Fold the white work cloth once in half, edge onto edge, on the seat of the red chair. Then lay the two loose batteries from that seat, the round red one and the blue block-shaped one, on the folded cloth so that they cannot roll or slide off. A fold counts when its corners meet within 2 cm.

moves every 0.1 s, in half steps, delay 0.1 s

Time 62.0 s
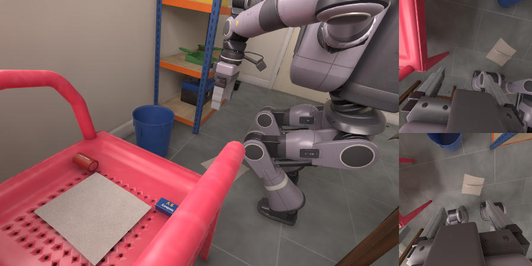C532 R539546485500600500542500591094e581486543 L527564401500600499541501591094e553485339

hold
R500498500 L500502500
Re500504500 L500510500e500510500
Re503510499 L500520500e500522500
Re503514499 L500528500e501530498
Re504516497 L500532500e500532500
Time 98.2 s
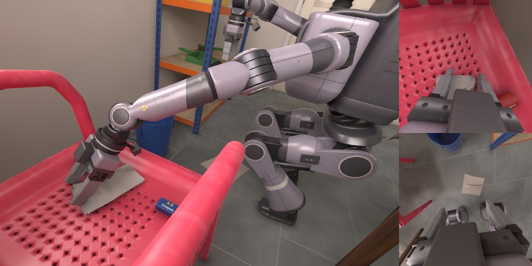C532 R539546485500600500542500591094e582493542 L443599325452579462439500579059e533526361

L502478508506498497500
L510466506510492490500
L521466512514490483497
L530474517517488478500
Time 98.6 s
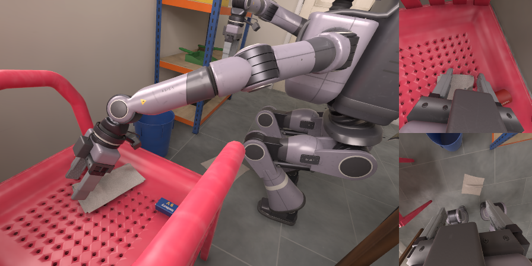C532 R538546485500600500542500591094e582493542 L444595327458584465436499577059e533521359

L536480522520486477500
L538484526521486475500
L538486526520486477500
L535488524518488480500
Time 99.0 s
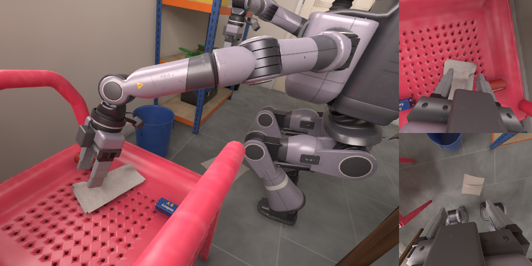C532 R538546485500600500542500591094e582493542 L452590332476594476428500570056e533518359

L532488520516490484500
L526490515513492489500
L520492513508494493500
L511496509505496496500
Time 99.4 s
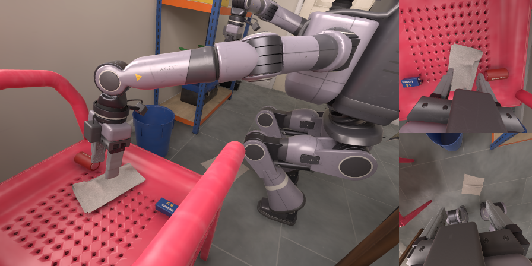C532 R538546485500600500542500591094e582493542 L458588336487598485423500564056e534516356

Le496494503
hold
hold
L500500500
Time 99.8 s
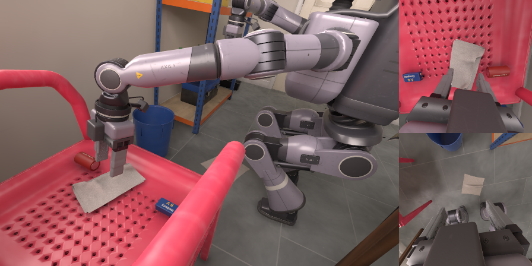C532 R538546485500600500542500591094e582493542 L459588337489598486423500563056e534516357

hold
L502502501500500500469
L515510506503498499500
L528518511505496498460
L539526517508494498460
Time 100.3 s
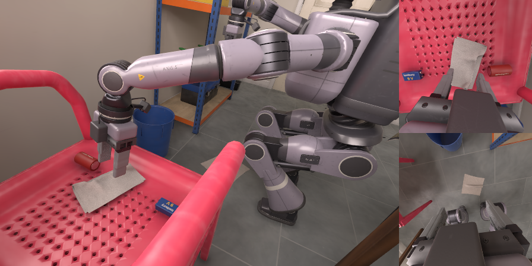C532 R539546485500600500542500591094e582493542 L462590338490599488422499562029e537515353

L543532522508494498485
L540534518508494498500
L532532513508494498500
L518532508
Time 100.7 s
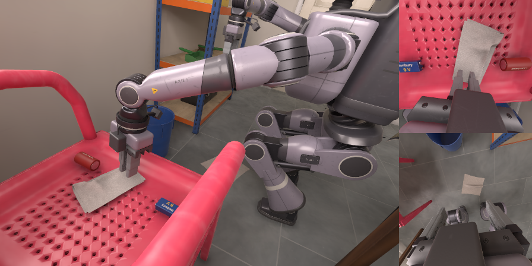C532 R538546485500600500542500591094e582493542 L471597342491599494419497558016e542515347

L507528504
L501522503
L500516500502500501508
hold
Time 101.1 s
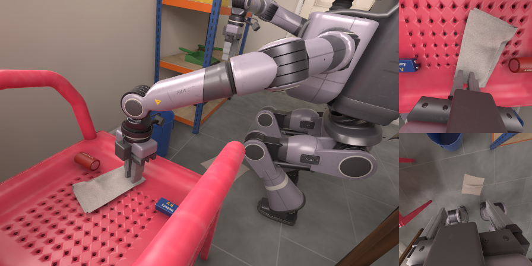C532 R539546485500600500542500591094e582493542 L471602343491599495419496558014e542517347

L500504500502500501517
L496504503
L494506503500500500509
L493506505
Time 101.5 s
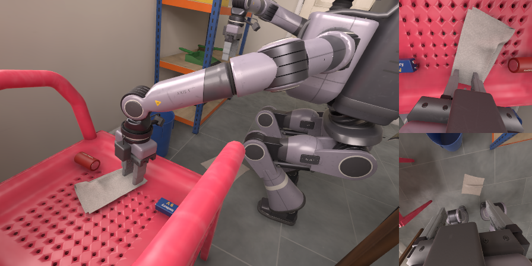C532 R539546485500600500542500591094e582493542 L471601343491599495419495558041e541517348

L493506505498500499508
L492506507
L492506507500500500509
L492506507
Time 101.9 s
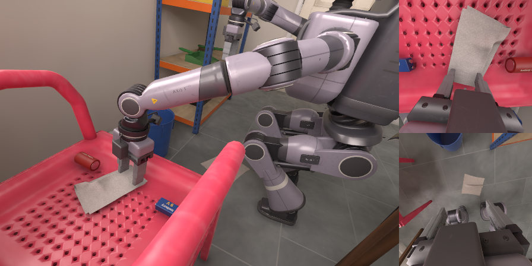C532 R539546485500600500542500591094e582493542 L469601344492600495418496558058e539518350

L492506507500500500508
L492506507
L492506507
L492506507
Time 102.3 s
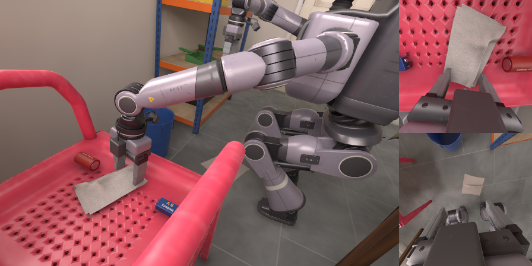C532 R539546485500600500542500591094e582493542 L467601346492600494418497558066e538519352

L492506507
L493506505
hold
hold
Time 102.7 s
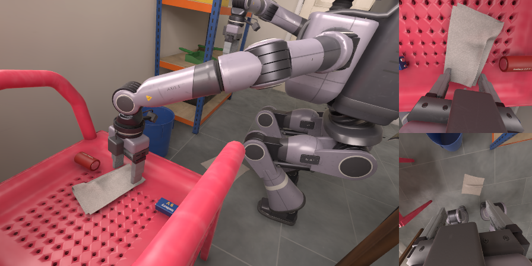C532 R539546485500600500542500591094e582493542 L466601346492600494418497558066e537519354

hold
L499486502
L499466502501502503500e506476485
L491456500496510503500
L484458500492518502497
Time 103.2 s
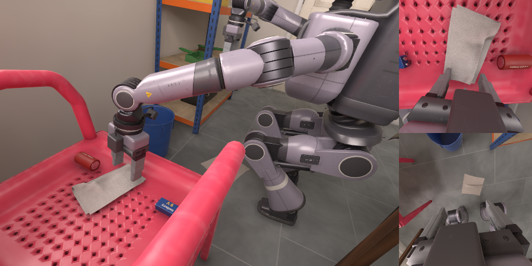C532 R539546485500600500542500591094e582494542 L466597347491599494419496559066e537516352

L478470502491526504500
L474480502489532503500
L472488501486534504500
L474490502487534507500
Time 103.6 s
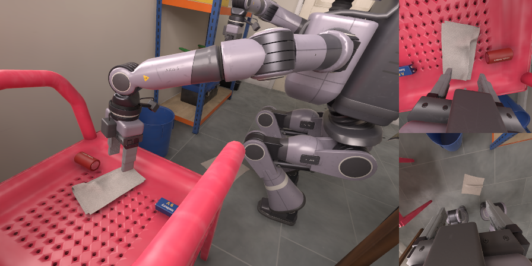C532 R538546485500600500542500591094e582493542 L461591347488599489434500575063e536514354

L474490502489534508500
L474492502489534508497
L474494502489534508500
L473496503491534509500
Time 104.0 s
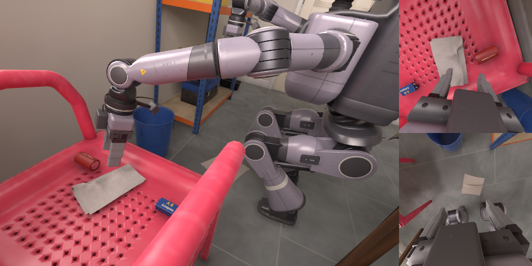C532 R538546485500600500542500591094e582493542 L455589347479597484455505589060e535514355

L473496503490534510500
L476496502491534511500
L475496504492534510500
L473496503494534510497e499496502
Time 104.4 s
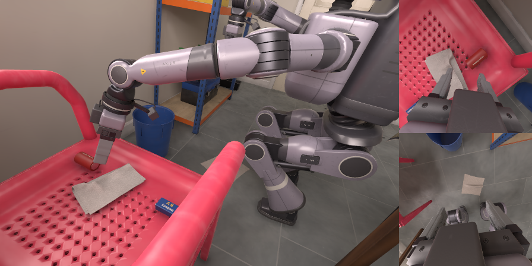C532 R539546485500600500542500591094e582493542 L449588348468594484479509597060e535515355

L472494505493534512500e500498500
L472494505493534512500e500504500
L474498506496534511500
L471498507498534512500
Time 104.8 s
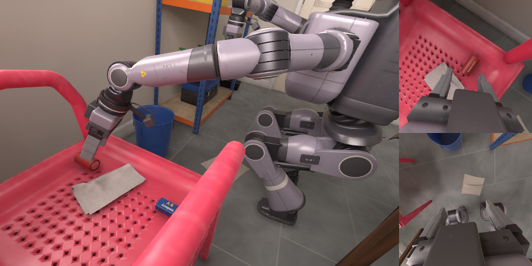C532 R538546485500600500542500591094e582493542 L443587349458590489505514599057e535516355

L474500506496530511500
L478504506497526510500
L486508504498520508500
L495510502499514506500
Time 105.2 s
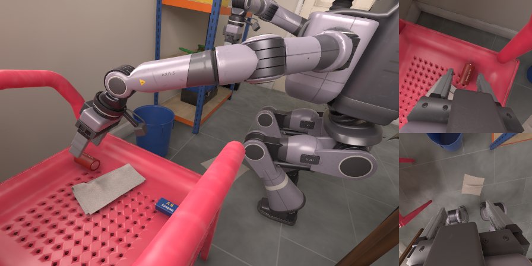C532 R538546485500600500542500591094e582493542 L438587350449586498525517595057e535519356

L497506501
L500504500500502500500
L500500500
hold
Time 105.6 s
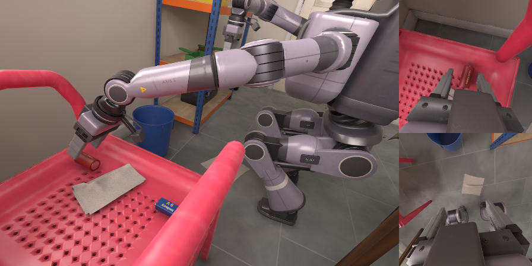C532 R538546485500600500542500591094e582493542 L438589350448585500529518594057e535520356

L498502499501500503500
L494514503502500505500
L488526505504500509500
L489534503503500511500
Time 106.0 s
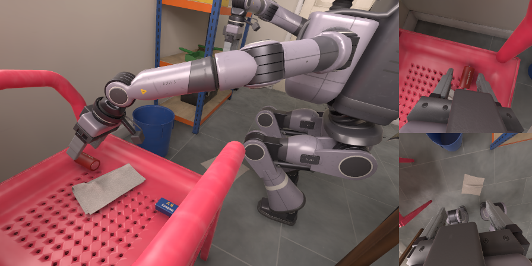C532 R538546485500600500542500591094e582493542 L437590350445584501529518594057e534522357

L495538502502500508500
L497532501502498505500
L499522502
L500510500500500500500
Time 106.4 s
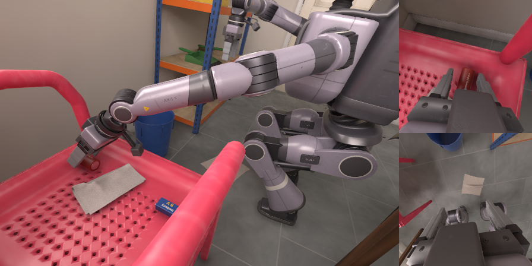C532 R538546485500600500542500591094e582493542 L436598350441581501527518595057e534527359

hold
hold
L500500500500500500460
L500500500500500500460
L500500500500500500460
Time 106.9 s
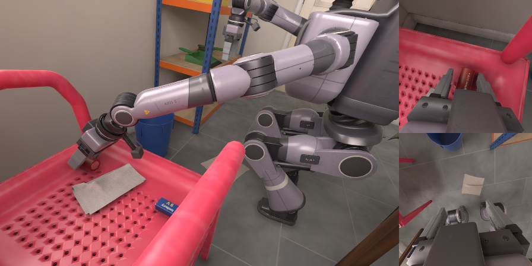C532 R538546485500600500542500591094e582493542 L435598351441581502527518595057e534527359

hold
L500500500500500500460
L500502500500500500490
L500498500500500500490
L500488500500500500490
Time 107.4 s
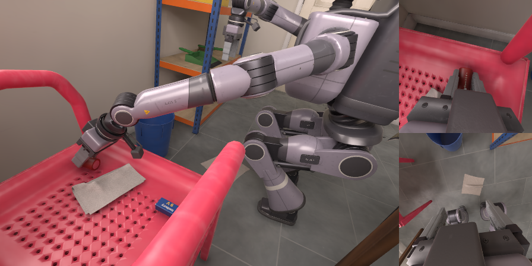C532 R539546485500600500542500591094e582493542 L435598351441581501527518594032e534527359

L500474500
L504462497
L509458496
L514464492
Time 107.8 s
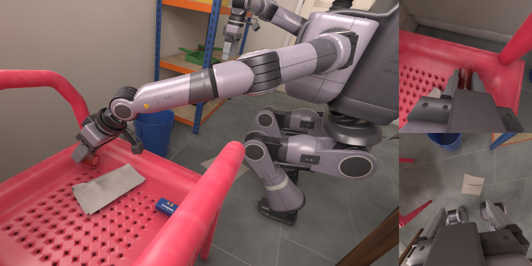C532 R538546485500600500542500591094e582493542 L436592350441581501527518595032e536522355

L517474491
L513486493
hold
hold
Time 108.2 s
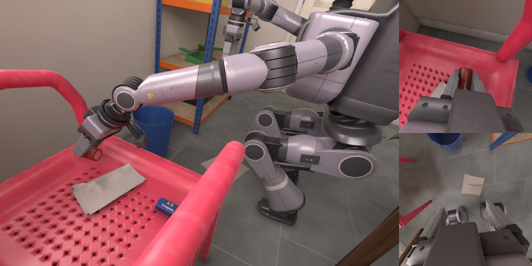C532 R538546485500600500542500591094e582493542 L439588349441581502527518595032e539519350

hold
L513500493503498499500e509488489
L529498484505494498500
L548496476508486498500
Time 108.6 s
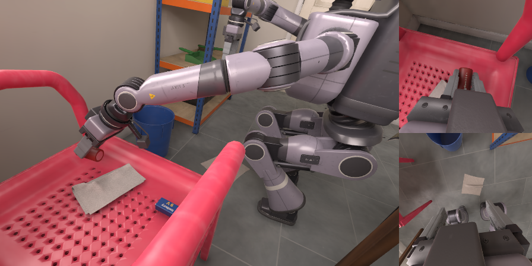C532 R538546485500600500542500591094e582493542 L442588347441581502525516595032e541517348

L560498471511482497500
L564498467515480497500
L560502470515480497500
L550514475513484498500
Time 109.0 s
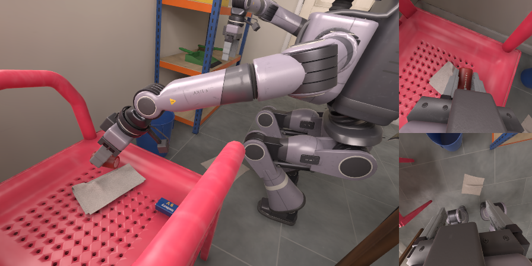C532 R538546485500600500542500591094e582493542 L455588341442582501511506599032e553515337

L537530484510488499500
L519538490507492499500
L506536497503496499500
L500526500
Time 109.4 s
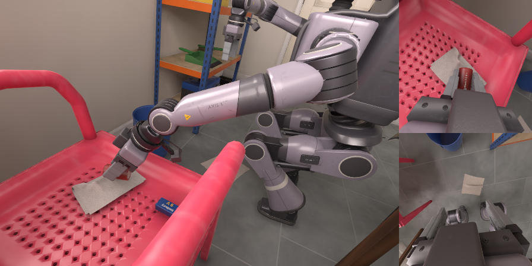C532 R538546485500600500542500591094e582493542 L460595338443582502504500600032e555516336

L499518502500500500512
L500510500
L500504500
hold
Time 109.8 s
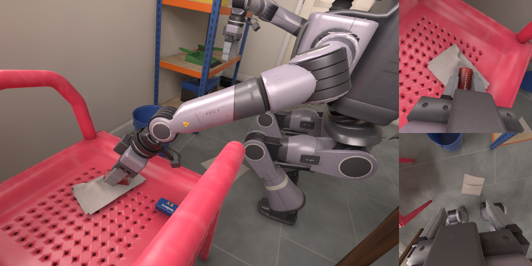C532 R538546485500600500542500591094e582493542 L460597339442582502504501600040e554516337

hold
hold
hold
hold
hold
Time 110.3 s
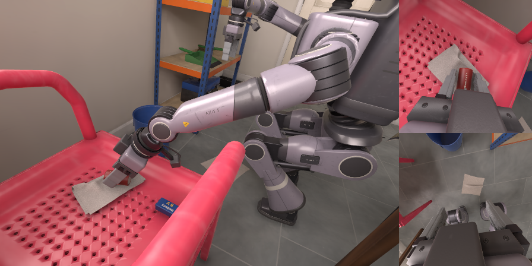C532 R538546485500600500542500591094e582493542 L460597339442582502504501600044e554516337

L500482500
L501462498500498500504
L510452494499490497500
L521456487499482497508
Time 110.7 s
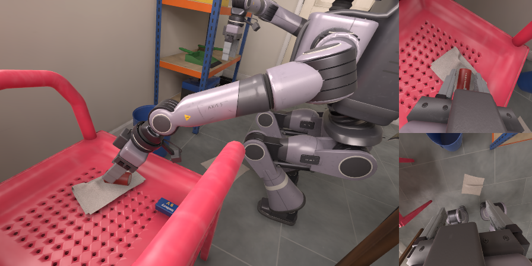C532 R538546485500600500542500591094e582493542 L461591338443582500501501600044e557515335

L530470480497472496500
L536486477498466495504
L535494478500464496500
L536498477500464496503
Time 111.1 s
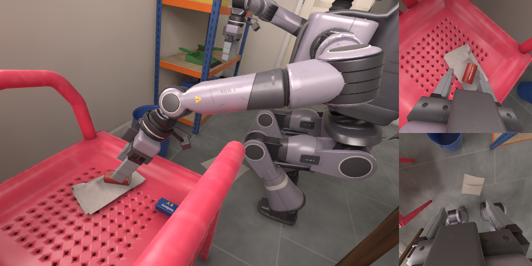C532 R538546485500600500542500591094e582493542 L468586334447584486478502597056e563514331

L535500478501464494500
L534500480501462494504
L533502482501462494500
L533504482501464494503
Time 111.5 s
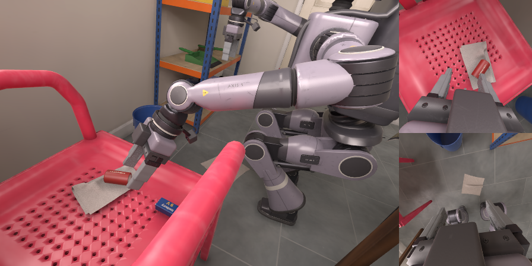C532 R538546485500600500542500591094e582493542 L476586329456586473451503587063e566514330

L535506483501464494500
L536506481501464494504
L536506481503464495500
L536504481503464495500
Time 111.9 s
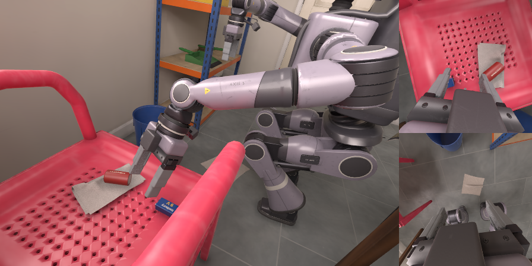C532 R538546485500600500542500591094e582493542 L484588325469588464430504571070e566513330

L538506482503464495500
L539506483503466495500
L537508484502468497500
L531510485502472497500
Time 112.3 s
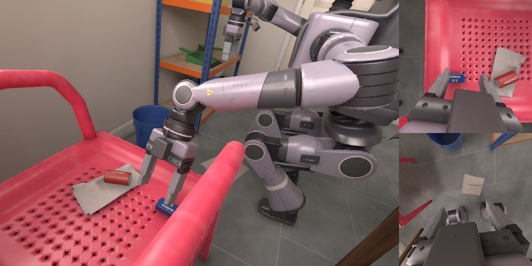C532 R539546485500600500542500591094e582493542 L492589322481589459414505550070e568513329

L522514489504480497500
L512516495503486499500
L505510498501492498500
hold
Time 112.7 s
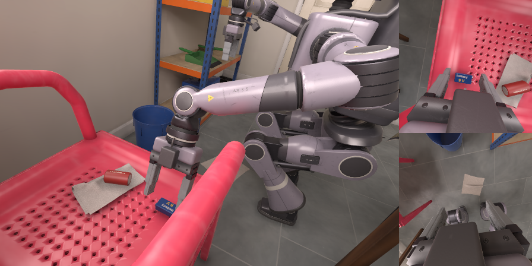C532 R538546485500600500542500591094e582493542 L496591320487590459408505540070e567513329

hold
L497500501
hold
L501506503
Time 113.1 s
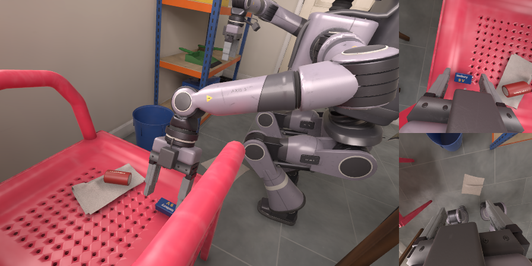C532 R538546485500600500542500591094e582493542 L495591320488590459408506540070e567513330

L506518506500498500500
L506526506500496500500
L505530503
L503528499
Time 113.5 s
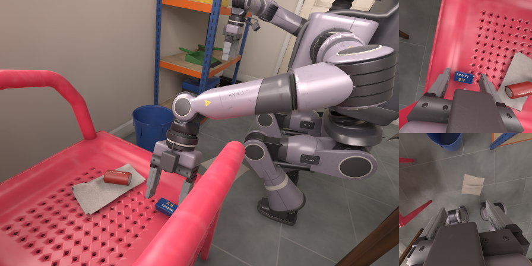C532 R538546485500600500542500591094e582493542 L496596321488590459408506538070e565514330

L500522500
L500514500
hold
hold
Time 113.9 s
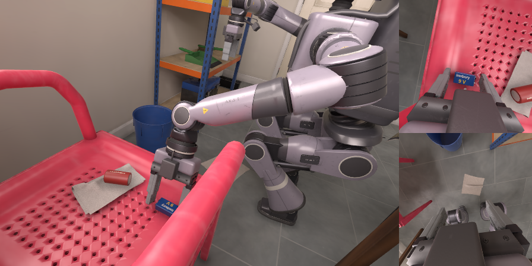C532 R538546485500600500542500591094e582493542 L496600321488590459408506538070e564514331

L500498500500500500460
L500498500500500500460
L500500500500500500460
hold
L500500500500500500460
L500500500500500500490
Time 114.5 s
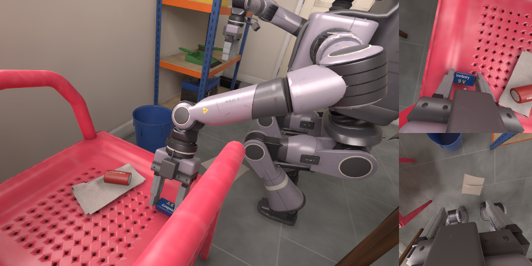C532 R538546485500600500542500591094e582493542 L496599321488590459408505538051e564514331

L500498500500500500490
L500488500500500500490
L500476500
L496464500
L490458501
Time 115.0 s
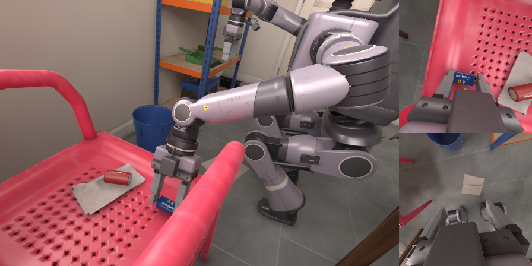C532 R538546485500600500542500591094e582493542 L496596321488590459408505538051e566514330

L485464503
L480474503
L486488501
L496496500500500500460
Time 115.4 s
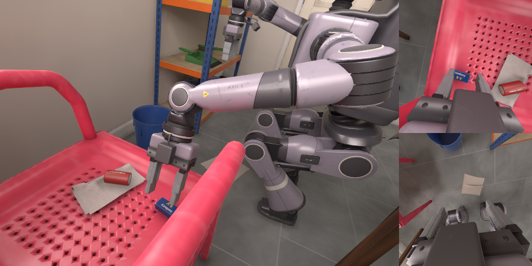C532 R538546485500600500542500591094e582493542 L493589322488590459408505538041e565513330

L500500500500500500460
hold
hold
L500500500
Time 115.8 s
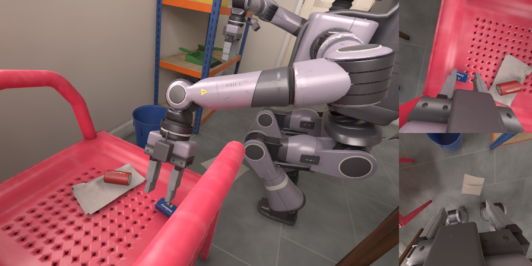C532 R538546485500600500542500591094e582493542 L493589322488590459408505538011e565513330

hold
L500500500500500500540
L500502500500500500540
L503504499501502498540
L504506500503504499540
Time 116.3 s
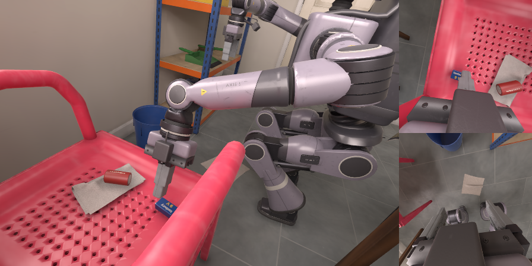C532 R538546485500600500542500591094e582493542 L493589322488590459408505538024e565513331

L505508498503504499526
L505510498503504499500
L507514499505506498500
L512524500509512496500
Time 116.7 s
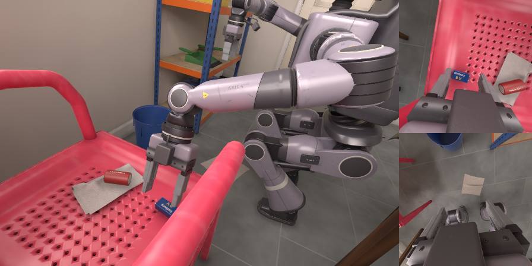C532 R538546485500600500542500591094e582493542 L494591321488591461409505541065e566513330

L512532500509514496500
L507536499506510497500
L504534500
L502526501
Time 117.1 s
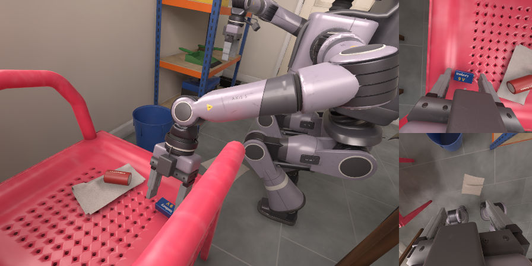C532 R538546485500600500542500591094e582493542 L496598321487594467413505549065e566514330

L500518500
hold
L500502500500502500500
L500500500500502500460
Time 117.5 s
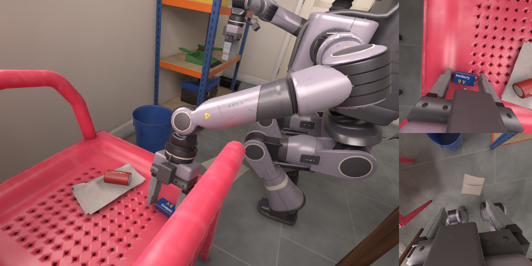C532 R539546485500600500542500591094e582493542 L496601321487594467413505549065e565514330

L500500500500500500460
L500500500500500500460
hold
hold
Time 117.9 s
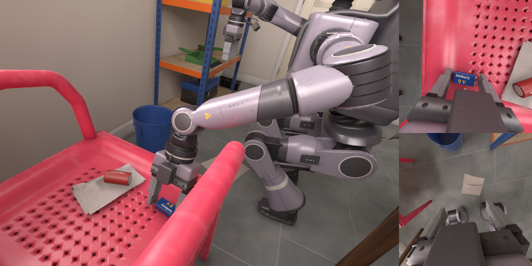C532 R538546485500600500542500591094e582493542 L496601321487594468413505550052e565514330

L500500500500500500490
L500500500500500500490
L500492500500500500490
L500480500
L496466500
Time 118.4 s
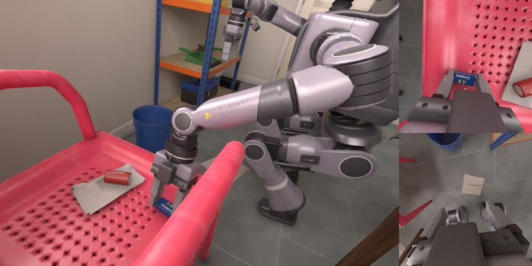C532 R538546485500600500542500591094e582493542 L496600321487594468413505550051e566513330

L493460501
L487462502
L480470503
L483484502
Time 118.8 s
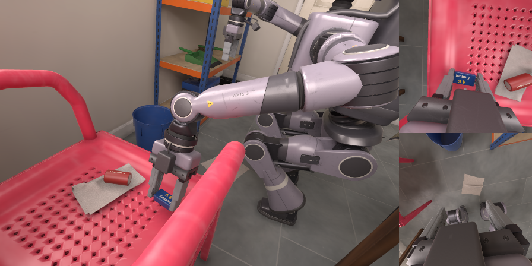C532 R538546485500600500542500591094e582493542 L494592322487594468413505550051e566513330

L493494501
hold
hold
L483500502500502500500
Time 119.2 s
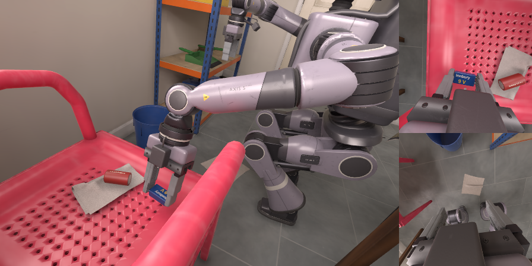C532 R538546485500600500542500591094e582493542 L492590322487594468413505550051e566513330

L462498506500504500500
L441492511499508502500
L428486510500510504500
L413484513500512504500
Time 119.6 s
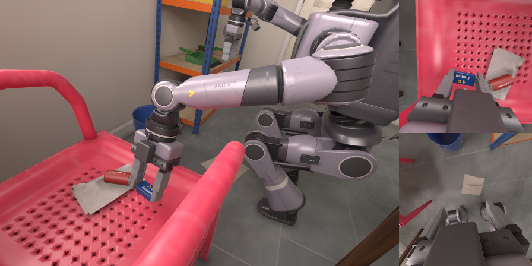C532 R538546485500600500542500591094e582493542 L481589323484594469416504554051e557515335

L404484515500516504500
L409494516500518504500
L419510514499516506500e437512559
L436528512500512504500
